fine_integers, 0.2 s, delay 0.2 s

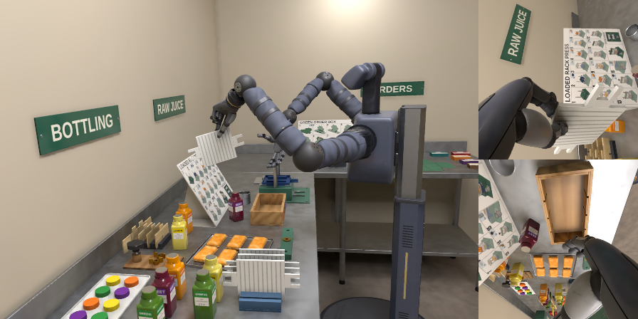R 475 144 1100, 41 90 -14, -29 -2 -96, 96, tips 15 -24 117, 21 117 117, 4 118 119, -12 119 114, -28 115 94. L 512 457 1223, 40 19 -90, -64 75 -12, 0, tips 14 -39 124, 24 -54 125, 7 -54 126, -10 -43 56, -22 -42 51. Base. Camera -156 1631 1414, 44 -87 -21, -90 -44 -5
47477,14354,110014,-16170,5720,-1238,9600,1485,-2393,11654,2085,11739,11745,395,11757,11860,-1219,11879,11443,-2811,11460,9378,51241,45675,122327,-9645,25058,513,0,1415,-3949,12384,2403,-5398,12533,701,-5443,12598,-1021,-4259,5631,-2180,-4150,5131,0,0,0

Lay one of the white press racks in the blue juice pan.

47446,14363,109995,-16173,5716,-1240,9600,1501,-2475,11635,2079,11758,11735,396,11766,11860,-1223,11877,11447,-2773,11518,9418,50471,37230,119931,-4534,26674,-1106,0,1818,-7160,10773,2068,-4074,11922,419,-3394,11398,-1055,-4209,5572,-2129,-4098,5184,0,0,-1
